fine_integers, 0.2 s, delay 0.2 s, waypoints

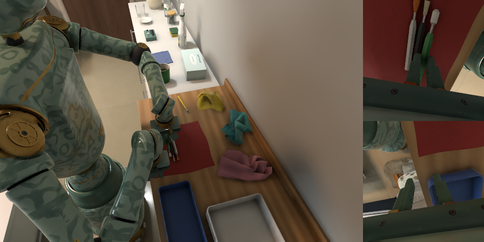R 333 -213 79, -1 1 -100, 100 4 -1, 35. L 402 -44 45, 0 1 -100, -100 -3 0, 12. Base. Camera 371 -551 767, 12 63 -77, 98 -20 -1
33309,-21313,7929,-21693,-22565,-4,3489,40171,-4432,4508,-22474,21843,122,1154,0,0,0

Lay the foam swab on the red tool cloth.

33321,-21306,7922,-21607,-22695,79,3489,40108,-4864,3573,-22540,21817,114,0,23,-22,-1
